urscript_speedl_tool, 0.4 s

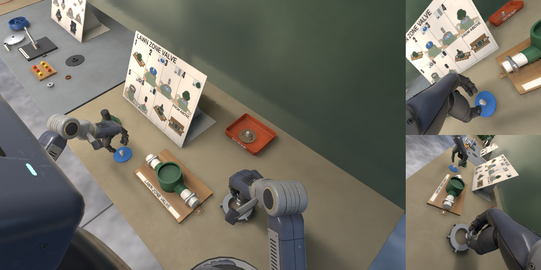R 73 698 323, 0 100 0, -46 0 89, 14, tips 15 31 125, 21 61 126, 4 60 126, -13 54 122, -28 56 109. L -346 774 577, 0 100 0, -63 0 -78, 30, tips 15 -24 124, 23 -70 125, 6 -69 125, -10 -40 66, -22 -39 59. Base. Camera 831, -3 78 62, 100 4 0

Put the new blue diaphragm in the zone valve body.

speedl(in_tool([-0.001, 0.000, 0.000, 0.00, 0.00, 0.00]), a=5) # right
rq_move(254) # right
set_thumb([0.000, 0.000, 0.000]) # right
set_index([0.000, 0.000, 0.000]) # right
set_middle([0.000, 0.000, 0.000]) # right
set_ring([0.000, 0.000, 0.000]) # right
set_little([0.000, 0.000, 0.000]) # right
speedl(in_tool([0.001, 0.001, 0.071, 0.00, 0.00, -0.01]), a=5) # left
rq_move(174) # left
set_thumb([0.000, 0.000, 0.000]) # left
set_index([0.000, 0.000, 0.000]) # left
set_middle([0.000, 0.000, 0.000]) # left
set_ring([0.000, 0.000, 0.000]) # left
set_little([0.000, 0.000, 0.000]) # left
set_base([0.000, 0.000, 0.000])
